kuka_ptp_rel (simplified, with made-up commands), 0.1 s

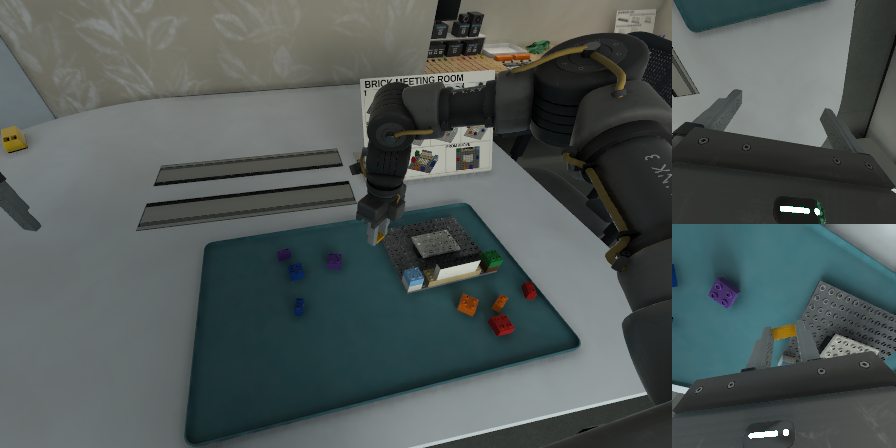R joints 103 26 -116 90 -69 12 -61, 570 -231 79, 0 0 -100, 58 -82 0, 31. L joints 148 38 -132 115 -70 38 -138, 450 320 307, 0 0 -100, -90 43 0, 110. Torso joints 932. Base. Camera 130 -21 582, 69 -18 -70, -25 -97 0

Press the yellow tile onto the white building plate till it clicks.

R: PTP_REL {A1 0.50, A2 2.71, A3 -0.47, A4 0.10, A5 0.03, A6 0.11, A7 1.47}
R: GRIP(0.0)
L: PTP_REL {A1 0.02, A2 -0.06, A3 0.03, A4 -0.02, A5 -0.01, A6 0.05, A7 0.04}
